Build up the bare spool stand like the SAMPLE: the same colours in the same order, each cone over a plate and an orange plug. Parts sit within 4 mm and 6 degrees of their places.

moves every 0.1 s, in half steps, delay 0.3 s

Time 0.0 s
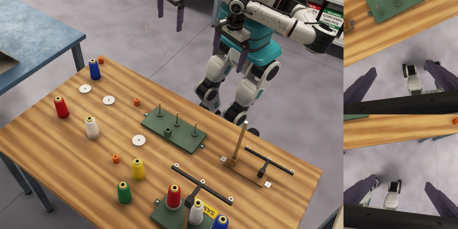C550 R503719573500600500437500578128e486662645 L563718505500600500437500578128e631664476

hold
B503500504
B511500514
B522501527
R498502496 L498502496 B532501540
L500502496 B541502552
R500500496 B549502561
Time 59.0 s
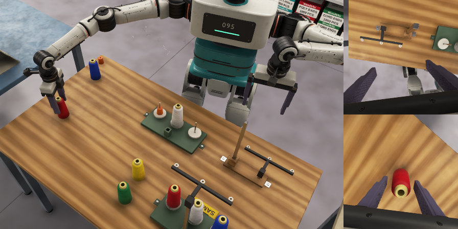C550 R383771485500600500512500599068e435691537 L590718442500600500405500530128e662665456

R500500500
hold
hold
hold
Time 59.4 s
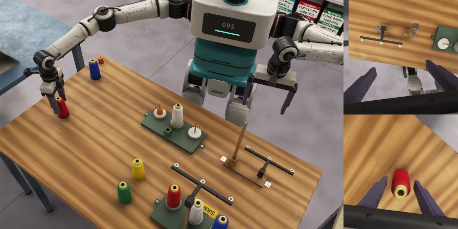C550 R383771485500600500512500599068e435691538 L590718443500600500405500530128e662665456

hold
hold
R506478500
R516456500500498500500
R542446500500494500500
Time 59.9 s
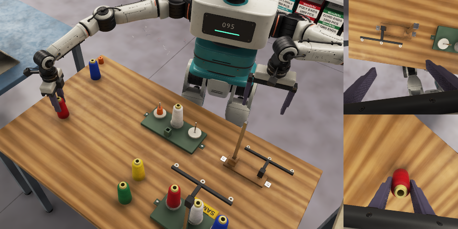C550 R383771485500600500512500599045e435691538 L590718443500600500405500530128e662665456

R568450498500490500500
R586456501500488498500
R594462501500488498500
R596468499500486498500
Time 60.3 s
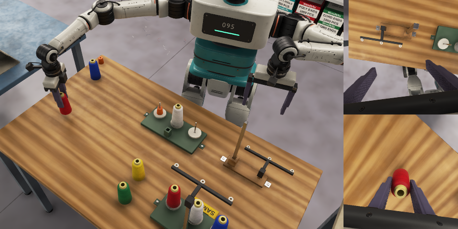C550 R389762485499600500508500600045e433687544 L590718443500600500405500530128e662665456

R600474499502484496500
R600476499502484496500
R600476501500484498500e500488516 Le500500500
R600476501500482498500
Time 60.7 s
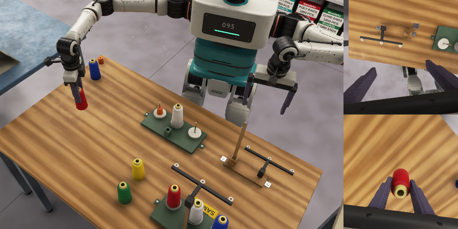C550 R410754485499600499498501600045e432685556 L590718443500600500405500530128e662665456

R600474499502482498500
R600476499502482498500
R600476499500480498500
R600476499500480498500
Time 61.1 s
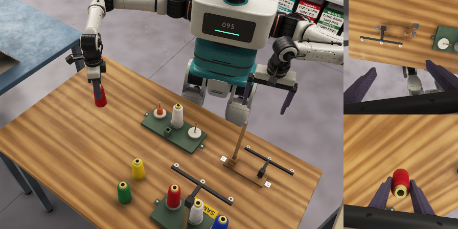C550 R431749485499600500485500599045e432683561 L590718443500600500405500530128e662665456

R600476499502482498500
R600476499502484498500
R600476499500484498500
R600478499500484498500e504480452
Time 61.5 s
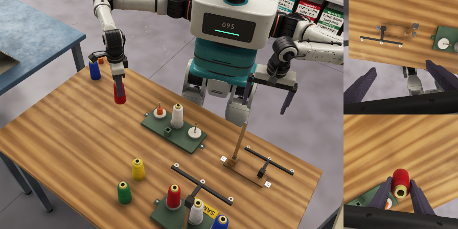C550 R453744485499600500471500596045e432682558 L590718443500600500405500530128e662665456

R600482499500486498500
R598492499500488498500
R590502499502488498500
R566516498502492498500
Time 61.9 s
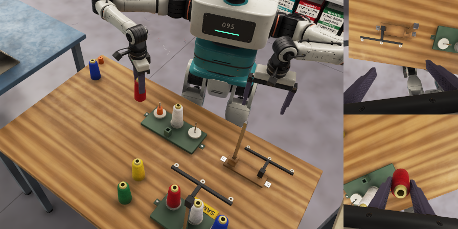C550 R475739485499600500460500592045e433679548 L590718443500600500405500530128e662665456

R542528498500496498500
R520522500
hold
hold
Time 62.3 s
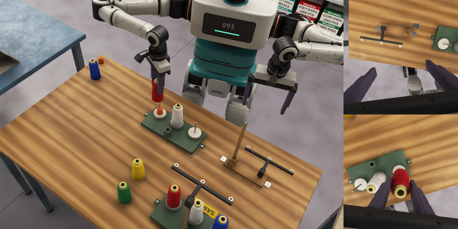C550 R493741485499600501453499588045e436677534 L590718442500600500405500530128e662665456

R500500500500498500500
hold
hold
R498508502
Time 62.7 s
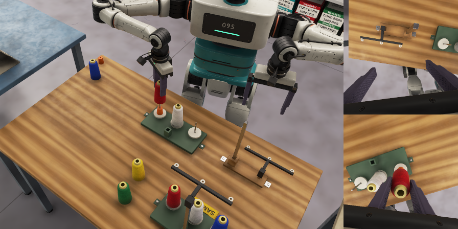C550 R494743485500600500453500588045e436679533 L590718443500600500405500530128e662665456

R498520502
R500534500
R500542500
R500540500
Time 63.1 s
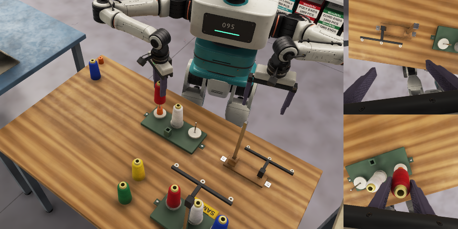C550 R494744485500600500452500588045e436679533 L590718443500600500405500530128e662665456

R500534500
R500530500
R500530500
R500534500e498504500
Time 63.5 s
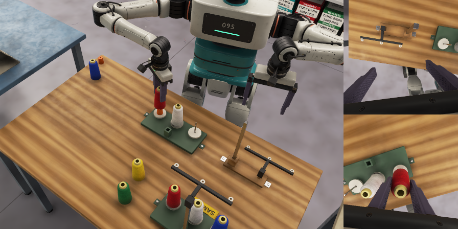C550 R494753485500600500452500588045e436683533 L590718443500600500405500530128e662665456

R500534500e500506500
R500526500
R500518500
hold
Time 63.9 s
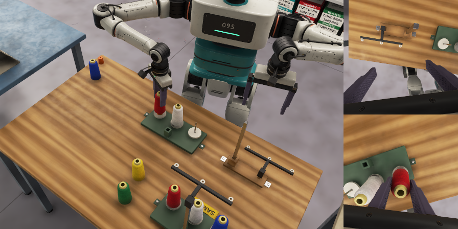C550 R494760485500600500452500588045e436685533 L590718443500600500405500530128e662665456

hold
hold
R500500500500500500515
hold
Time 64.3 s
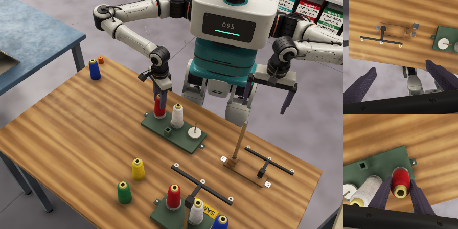C550 R494763485500600500452500588045e436686532 L590718443500600500405500530128e662665456

hold
hold
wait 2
R500486500 L512492498
R500462500 L534478494
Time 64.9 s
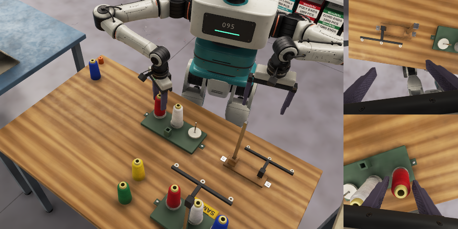C550 R494763485500600500452500588060e436686532 L590718443500600500405500530128e662665456

R500438500 L556464492
R498422502 L570452490
R488426508 L568452488
R472442516 L556462490
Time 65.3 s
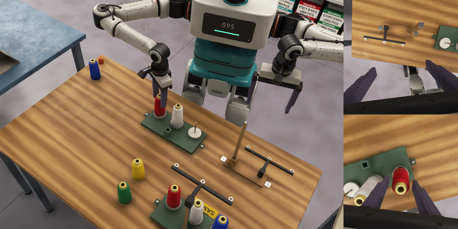C550 R494758485500600500452500588060e436685533 L595714442500600500405500530128e665665458

R454464526 L536478494
R436486536 L516490498
R424502542 L502498500
R418516545
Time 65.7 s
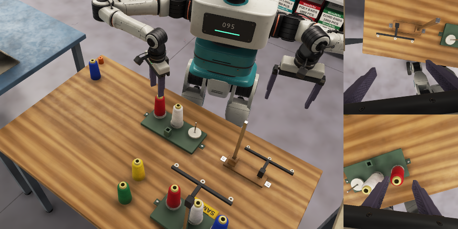C550 R489743488500600500452500588060e435680537 L608705440499600500405499530128e674665464

R416526545
R418532545
R420536545
R420540545
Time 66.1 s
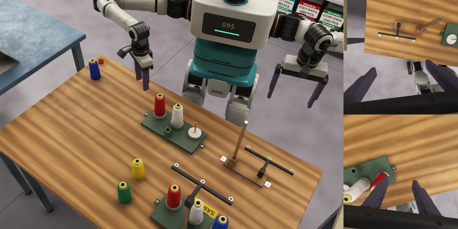C550 R472744497500600500452500588060e432682557 L609705440500600500405500530128e675665465

R422546543
R430552540
R444552530e514504538
R464548518e508508520 Le500494502
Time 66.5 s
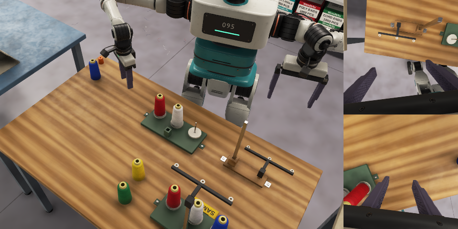C550 R454753506500600500452500588060e435684577 L609705440500600500405500530128e675665465

R482534510
R494514502
R500504502
hold
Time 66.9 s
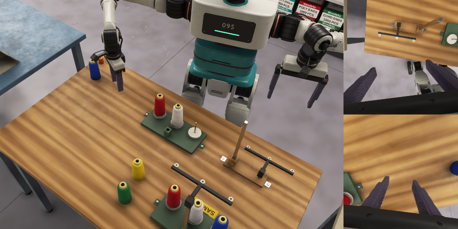C550 R444764512500600500452500588060e437685586 L609705440500600500404500530128e674665465

hold
B500500496
B501500484
B502500468
B502500453
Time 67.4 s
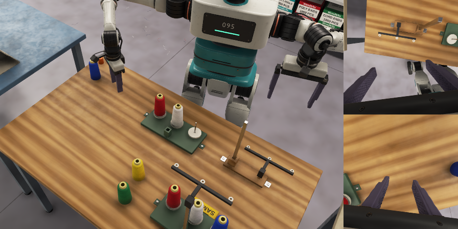C550 R443765512500600500452500588060e438685586 L609705440500600500405500530128e675665465

R498500502500502500500 L496500500 B502500442
R500500504 B503500436
B504500434
B503500438
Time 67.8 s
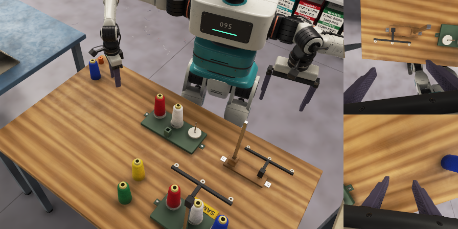C550 R440765523500600500460500592060e441685597 L599705436500600500408500538128e666665456

B502500447
R500500500 B502500461
R500500498 B501500476
L502500498
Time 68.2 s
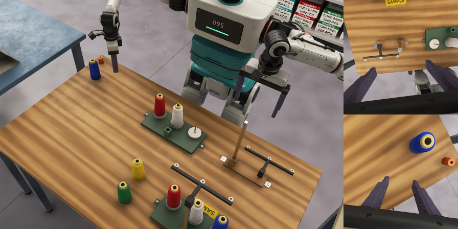C550 R437765549500600500480500598060e453685621 L575705431500600500417500556128e645664437

R500500498
hold
hold
R500500500 L500500500
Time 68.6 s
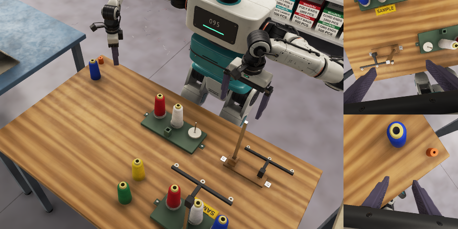C550 R437765559500600500488500599060e459685630 L565705431500600500422500562128e635664431

hold
hold
R478500518500504500490 L510498488500534500500
R456502538500508500500 L518498478500568500460e514506504
R438502554500514500500 L518500476500578500460e516506504
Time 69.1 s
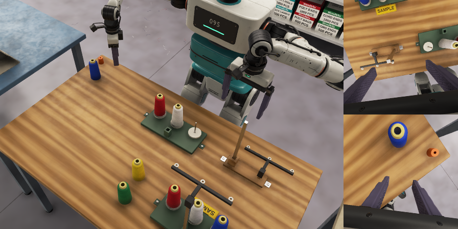C550 R437765559500600500488500599060e458685630 L566705431500600500422500562128e636665431

R426504562500520500500 L516502480500580500460e512508502
R424514562500522500500 L514508484500582500460
R432528558500520500500 L510514486500580500460
R452538542500514502500 L508518490498580500460
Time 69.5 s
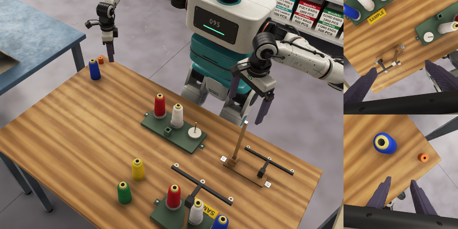C550 R428765566500600500494500600050e461685632 L569704427500600500452500588114e638666432

R474542522500510502500 L506522494498580500460
R490526508 L504528496500578500480
R498508502 L502528498500570500500e506508502
L500518498498542500500
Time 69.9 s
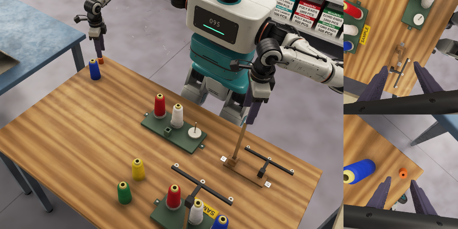C550 R414771577501600500508500600050e461685633 L571707425500600500512500599056e640669432

L500506500
hold
hold
hold
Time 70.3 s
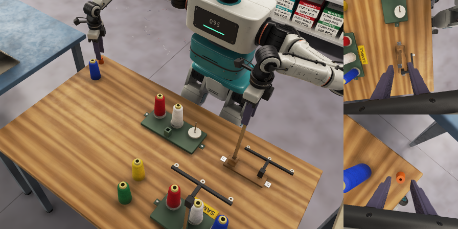C550 R413774579500600500510500599050e461685632 L572712424500600500557500582036e641671432

hold
R498518498
R496536498
R496544500
R498542500
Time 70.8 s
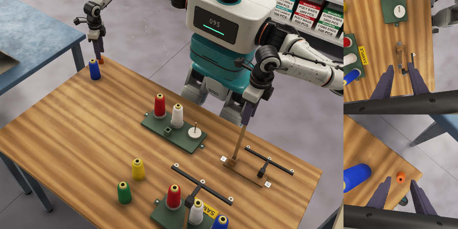C550 R413774579500600500510500599050e461685632 L572713424500600500557500582036e642672432

R502532500
R500522500
hold
R500504500
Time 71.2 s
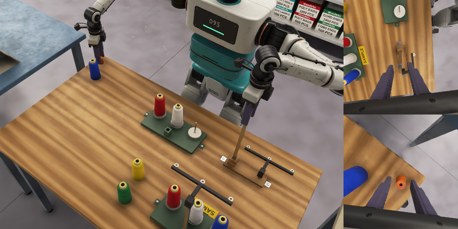C550 R412783578500600500510500599050e458685630 L572713424500600500557500582036e642672432

hold
R500500500502500500462
hold
R500500500500500500500
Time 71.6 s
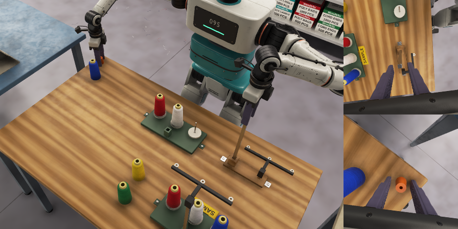C550 R412786578500600500510500599050e457685629 L572713424500600500557500582036e642672432

hold
hold
hold
hold
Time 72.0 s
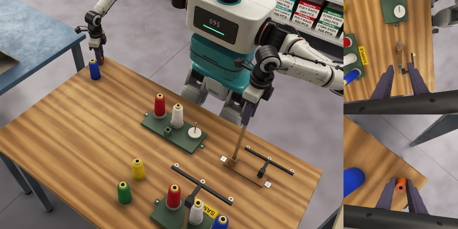C550 R412786578500600500510500599028e457685628 L572713424500600500557500582036e642672432

hold
R502472498
R506442496500498500500
R514428490500496500500
R526426480500494500500e518504516
R540430470500494498500e514506510
